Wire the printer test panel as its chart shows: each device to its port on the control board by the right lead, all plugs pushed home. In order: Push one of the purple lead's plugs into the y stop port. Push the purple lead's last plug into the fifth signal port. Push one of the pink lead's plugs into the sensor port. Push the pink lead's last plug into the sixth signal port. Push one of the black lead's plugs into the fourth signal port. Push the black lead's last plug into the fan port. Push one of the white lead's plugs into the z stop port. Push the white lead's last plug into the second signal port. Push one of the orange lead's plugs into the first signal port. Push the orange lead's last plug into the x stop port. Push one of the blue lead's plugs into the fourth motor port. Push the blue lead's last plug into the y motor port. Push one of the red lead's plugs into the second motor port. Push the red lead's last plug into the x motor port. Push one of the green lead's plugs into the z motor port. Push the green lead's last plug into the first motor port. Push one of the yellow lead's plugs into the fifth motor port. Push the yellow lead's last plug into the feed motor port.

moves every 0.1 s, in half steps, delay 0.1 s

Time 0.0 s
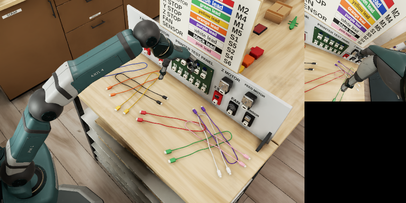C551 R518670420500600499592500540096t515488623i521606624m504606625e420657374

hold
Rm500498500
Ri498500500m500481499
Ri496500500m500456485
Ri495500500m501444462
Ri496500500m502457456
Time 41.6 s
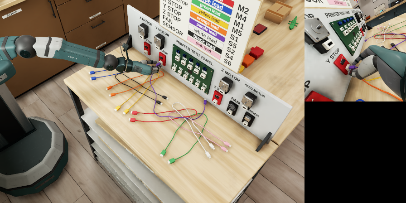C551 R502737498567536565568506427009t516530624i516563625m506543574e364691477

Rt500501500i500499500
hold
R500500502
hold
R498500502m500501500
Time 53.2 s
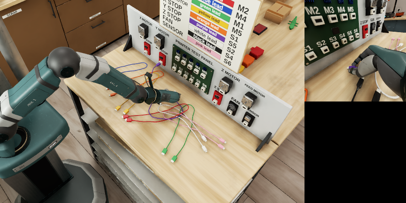C551 R523748460526568568593500464002t517535624i516559626m506544566e428649409

R499508504489494505500m500500498
R499508506479488509500i501492498
R501508506470480513500t500505499i501493498
R501506506462476514500t499504499i500494498
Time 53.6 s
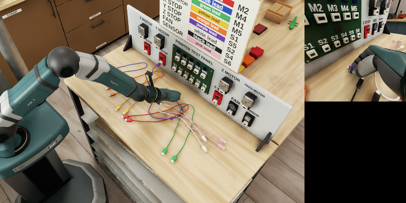C551 R523748460523572566594499467001t517536624i516559626m507545565e428649409

R502508508461470510500m500500501
R502508508463468508500i500495499m500500502
R499510506465466508500t499504499
R499510506464464506500
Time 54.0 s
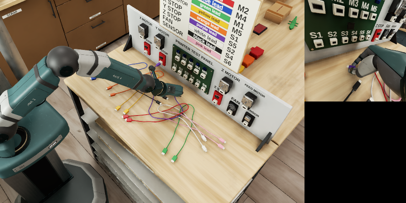C551 R523748461508587548599499485001t517535624i516558625m507544565e427649410

R499510506466464501500m500500501
R499510506469464501500
R497512507473468500500t498504499i500496499m500499501
R497512505479474498500
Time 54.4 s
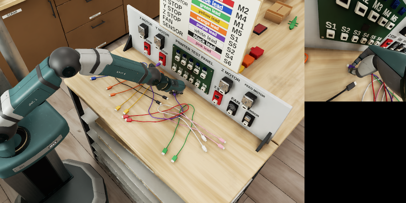C551 R523748461497597523599500513002t518535624i516558626m507544566e428651411

R497512505487484499500m500500501
hold
hold
R498512500
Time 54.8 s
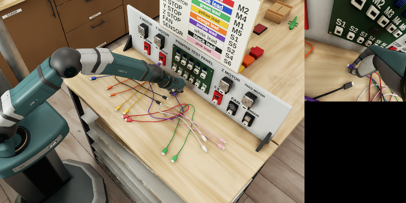C551 R523748461497599513597500525001t517535624i516558626m507544568e429652412

R498512500500502502500
R500514498507510503500
R503516495513518505500
R505516493522528506500
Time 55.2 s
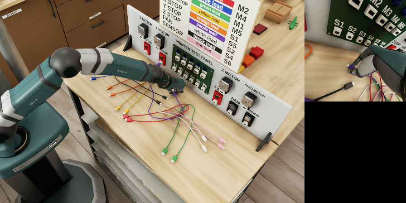C551 R523748461497598517598500520001t516535624i516558626m507544568e429652412

R506518489528534504500
R508518488531536501500
R510520488531536499500
R509520486532534497500
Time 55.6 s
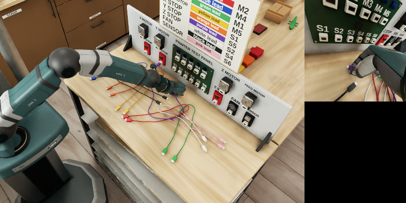C551 R524748460500594533600500499003t515533625i516557626m507544568e429650410

R508522482534534495500i501496499
R510522481535532492500
R510522479537530490500
R510522479536528488500
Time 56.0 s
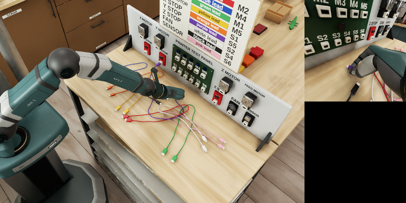C551 R526748459515581556596500473003t518532625i517555625m507544568e428649409

R509522477538524486500
R512522479537522484500
R514522481537520484500
R517522482535516484500
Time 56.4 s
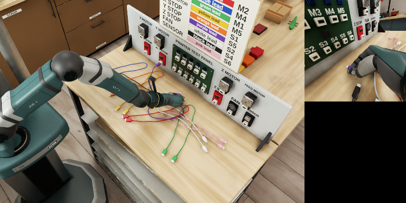C551 R528749456532563571591500459003t519532625i517554625m507544568e431652408

R515522484531514483500
R512520487522508489500
R506518490511504495500
R505516493504502499500
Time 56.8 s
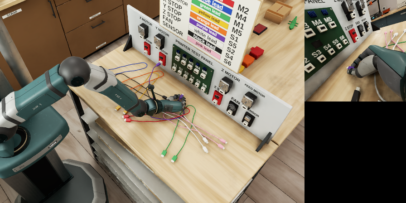C551 R531750454546541579587500450003t519530625i517553625m507544568e435659409

hold
hold
hold
Rt497511497i500498499
R502512498t497515496i500494498m500500499
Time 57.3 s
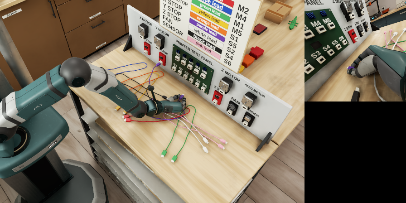C551 R531750454546539579586500450003t519530626i517553625m507544568e435660408

R502496498t498517495i501492497m500500498
R503474495m500500497
R508446482500502500500t499516495
R512430463500506500500t500511497i501493498m500501497
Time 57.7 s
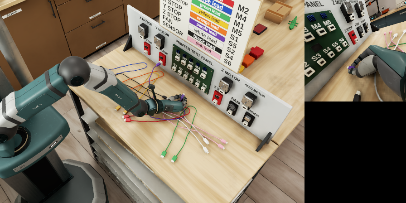C551 R532748453546540579586501449002t516533625i517555625m507544566e434657408

R524444429500512500500t499508498i500495498m500501499
R532468403500516500500t500507498i500495498
R537480390500518500500m500500502
R537482388500518500500m500499502
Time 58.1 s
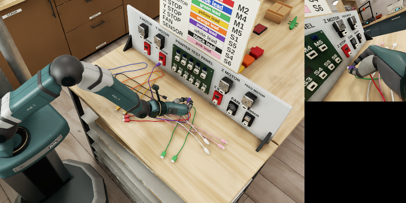C551 R538736437553540574581501441002t515534625i516557626m507545564e432650401

R535480388500518500500
R533484397500518500500
R525488419500514500500
R517492445500508500500
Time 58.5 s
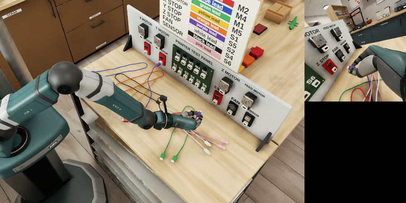C551 R545733416562540567573501432002t515534625i516557626m507544566e432649392

R508494472
R501500487500502500500
hold
hold
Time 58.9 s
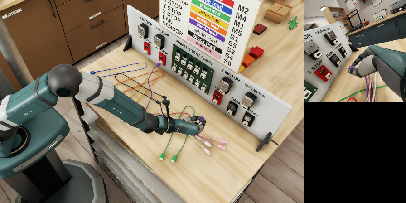C551 R547732411564540566571501430002t515534625i516557626m507544566e433649389

R500500500
B493500499
B481500498
B467500497
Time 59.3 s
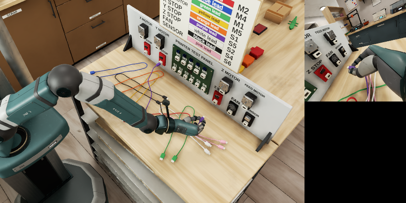C551 R546732411564540566571501430002t515534625i516557626m507544566e432649390

B456500495
B446500494
B439500492
B436501492
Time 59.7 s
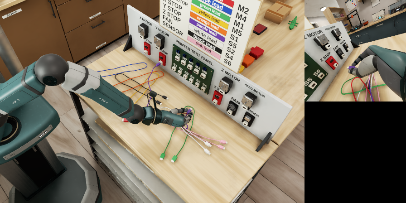C551 R532732423565540565570501429002t515534625i516557626m507544566e420649401

B435501492
B439500494
B445500495
B453500494
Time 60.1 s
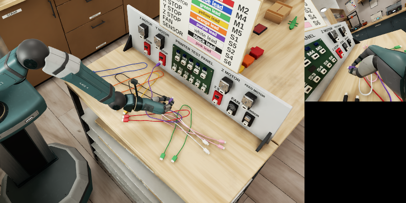C551 R514732438566540563569501427001t515534625i516557626m507544566e401649418

B464500495
R502500498 B478500498
B491500499
hold
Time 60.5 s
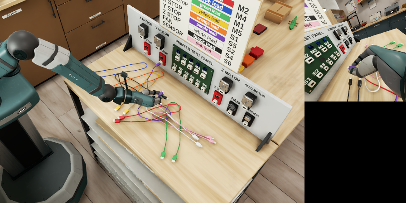C551 R505732445567540562568501426001t515534625i516557626m507544566e390649429

hold
hold
hold
hold
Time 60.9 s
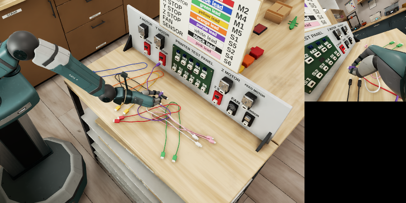C551 R505732445567540562568501426001t515534625i516557626m507544566e390649429

R502500500
R516500501
R537498500500500502500
R566498500501502504500
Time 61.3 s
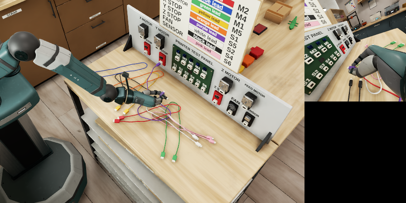C551 R507732445567540562568501427001t515534625i516557626m507544566e390649429

R588498499501502506500i501493498
R602498500503502505500t501508498i502491498
R603498502503502505500t501510497i502490497m500501499
R587500514501500504500t501511497i502489496m500501498
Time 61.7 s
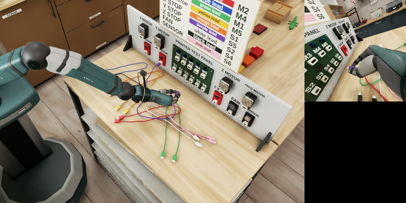C551 R523732446566541563567504426001t515534625i516557626m507544566e397660429

R567502524500498500500t501512496i501488495
R544502525500496498500t501513496m500500498
R529502518i502488496
R521500514t501512497i502490497
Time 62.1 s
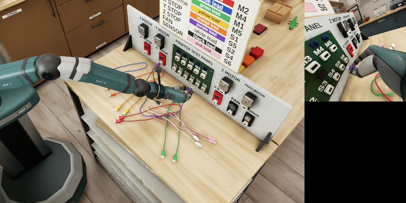C551 R538732451564542564569506427001t515535624i516556625m507545564e403676431

R518500515500498500500t501508498i501493498
R510498510t501506498i501494498m500500501
Rm500500502
hold
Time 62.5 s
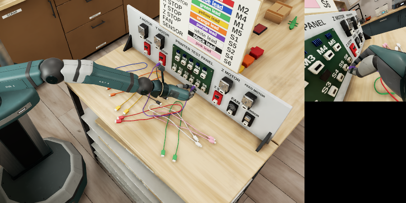C551 R542732454563543565569506428002t515534625i516557626m507545563e404682433

hold
hold
R502500498
R505500497
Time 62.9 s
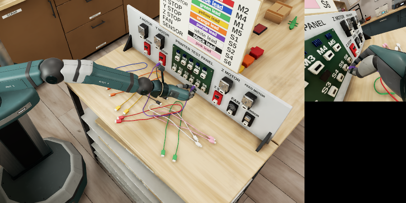C551 R541732454563542565569506428002t515534624i516557626m507545565e404682433

R506500499
R504500501
hold
R502498502m500499501
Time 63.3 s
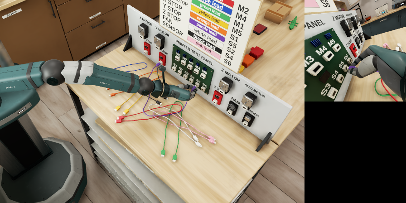C551 R543732454563543565569506428002t515534624i516557626m507545565e405684432

R502498502
R502500502
hold
hold
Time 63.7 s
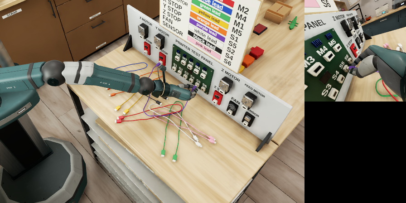C551 R543732454563542565569506428001t515534624i516557626m507544566e405685433

hold
R500500502
hold
R502500502
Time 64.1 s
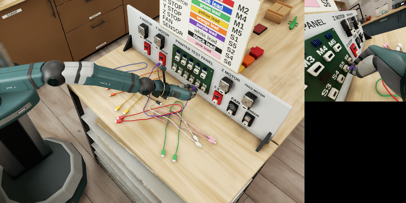C551 R543732455563542565569506428001t515534624i516557626m507544566e405685433

Rt502508498i501492497
Rt503509498i501491497m500501499
Rt503510498i501490497m500501498
Rt503512497i502489497
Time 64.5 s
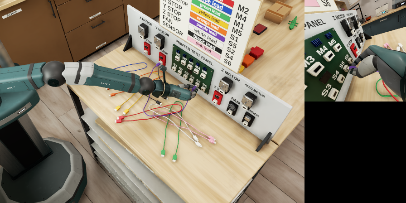C551 R543732455563542565570506428001t515534624i516557625m507544565e405686433

Rt503513496i502488496m500500498
Rt503515495i502486494
R500500502500500498500i502485494
R503498503t503516495
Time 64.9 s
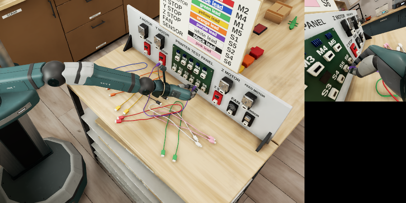C551 R543732455563542565570506428001t515535625i516556626m507545563e405686433

R503498505
R503498505500500502500
R504500507
R504498507502500502500
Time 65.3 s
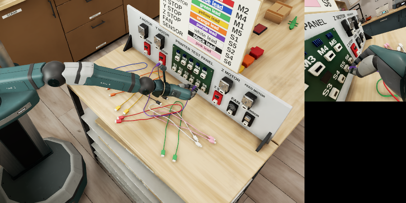C551 R543732455563543565570506428000t514535624i516556626m507545563e405686433

R504498507
R506498509502500502500
R506500509502500502500
R504500509502500502500
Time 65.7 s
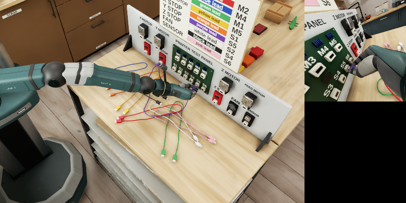C551 R544732455563542565569508428000t514535624i516556626m507545563e405687433

hold
Rt506515495
hold
hold
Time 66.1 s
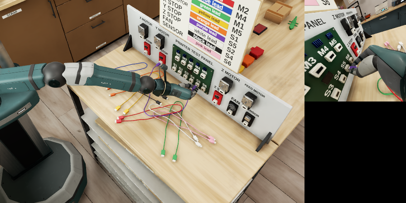C551 R544732456563542565569509428000t513536624i516557626m507545563e405687433

Rt507522491i504478490
R502498510t507527488i505473486
Rt508528488i506472486
R501498512
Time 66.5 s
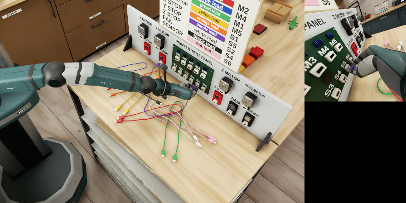C551 R544732456563542566569509428000t514537624i517557626m507545563e405687433

R501500514i505472486
R501500514502500502500
R503500516
R503500516502500502500
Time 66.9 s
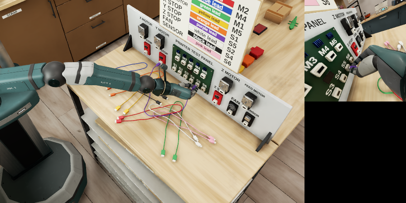C551 R543732456563542566569510428000t514537624i516557626m507545563e405687433

R504500518
R504500520502498502500
R504500520
R504500520502500502500t505526488
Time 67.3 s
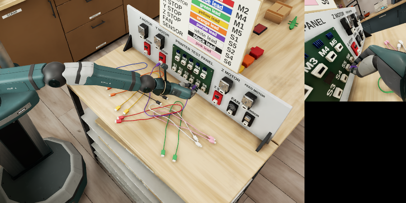C551 R544732457562542566568512428000t514538624i516558626m507545563e405688434

hold
R503502514500498502500
hold
hold
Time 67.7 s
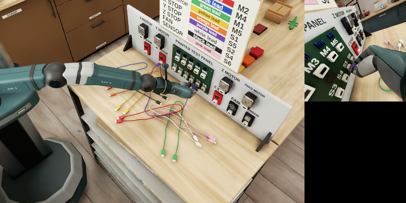C551 R544732457562542566568513428000t513538623i516558626m507545563e405689434

R500504510498498498500t503519492i504477490
R499504504497498497500t501507498i501492498
R498504502497498495500t500499500i499501500
R498504498495498495500t500497500i499503500
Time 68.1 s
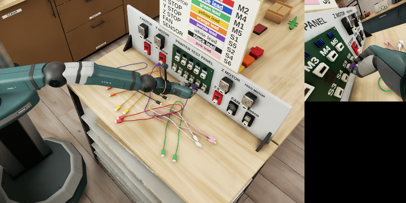C551 R544732457562542566569511428000t514538623i517559626m507545563e405688434

R497504497t500495500i499504499
hold
R499498496
Rm500500503
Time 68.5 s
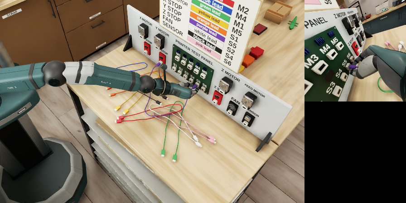C551 R543733457562542566570508429005t514534624i515563626m507545563e405687434

Rt501498500m500500505
R500500500t501498501i500499500m500497506
Rm499499507
R500500502m499501504
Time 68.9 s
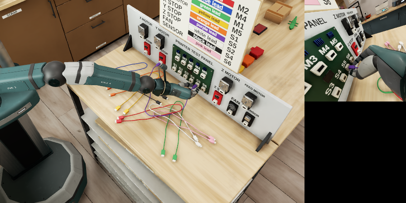C551 R543732456563542566569508428007t514531624i515564625m507543568e405687433

Rm499501504
R498500502m500500502
Rt501500500m500500502
Rm500500502
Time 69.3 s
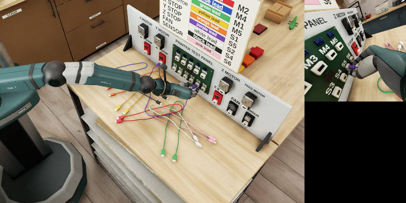C551 R543733457563542566569508429008t514531625i515563625m506543573e405687433

R498498498
R492490492
R484478485500502500500t500496500i500504500
R473472479
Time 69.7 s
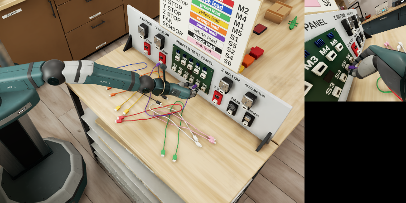C551 R542731456563542565569508428008t515531625i515563625m506543574e405685433

R464468477500502500500
R452460476492500502500
R440454476482496504500
R436458487464486506500
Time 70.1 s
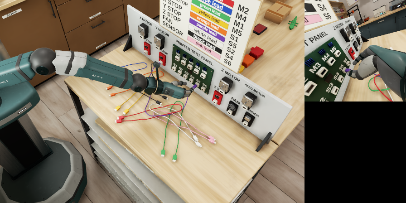C551 R534724450563545563569506428013t515527625i515567625m506543574e400669431

R441470503449476509500
R450480513441470511500
R452484516441468511500
R455488518441466511500
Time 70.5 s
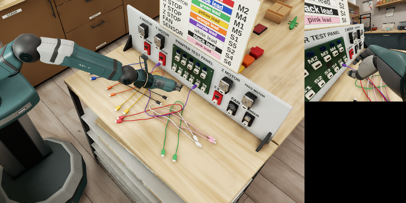C551 R522719450550569553580486442014t515527625i515567625m506543574e392653430

R458492521443464510500
R460496523443460510500
R458498523443460510500
R458500521445458510500
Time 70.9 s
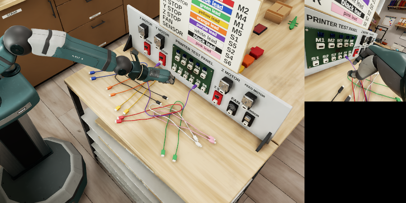C551 R512718453534589530593473475014t515527625i515567625m506543574e387645432

R456502522446456508500
R456506522446454508500
R455510520448454507500
R455510520448452507500
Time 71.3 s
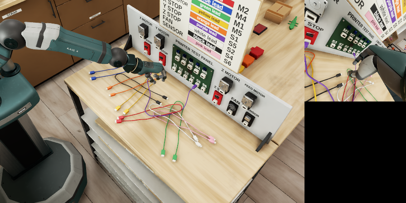C551 R502720456525597502596475516014t515527625i515567625m506543574e383641434

R456512522450450507500
R462508521454452506500
R465506518458456505500
R474504512468466505500
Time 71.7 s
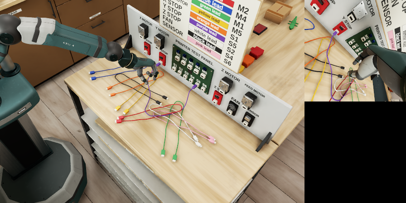C551 R494722458525594477584491554014t515527625i515567625m506543574e380638436

R481502508480478502500
R491500504490488502500
hold
hold
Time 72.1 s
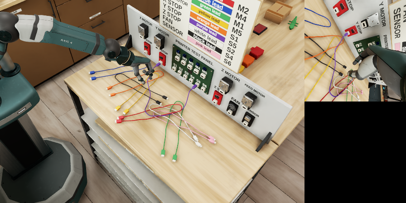C551 R491722459528590468575500567014t515527625i515567625m506543574e378636437

hold
B501500500
R500500500 B506500500
B513500500
B521500501
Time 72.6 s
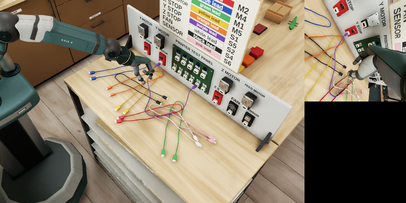C551 R491722459528591468575500566014t515527625i515567625m506543574e379636437

B528500502
B535500502
B542500503
B548500503
